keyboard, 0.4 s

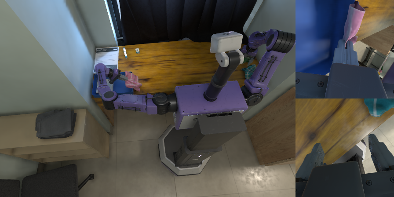R 660 1011 838, 1 100 0, 86 -1 -51, 84. L -220 1092 759, 75 66 6, 66 -75 6, 2. Base. Camera 1179, -4 88 47, 100 4 0

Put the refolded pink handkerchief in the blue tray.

L> a39 f22 s3 k1 j6 z2
